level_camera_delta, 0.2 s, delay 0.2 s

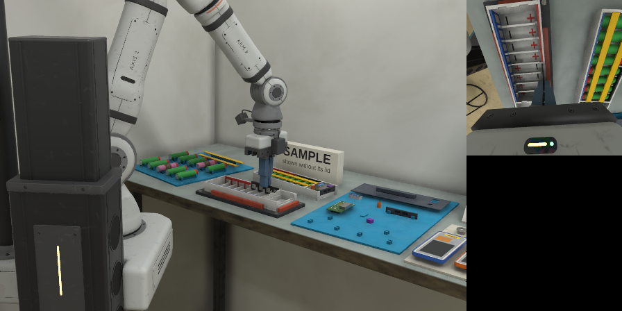R 84 393 1296, -1 100 0, 65 0 76, 1. Camera 1257, 0 25 97, 100 -1 0

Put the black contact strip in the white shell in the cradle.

R500500500500500500515
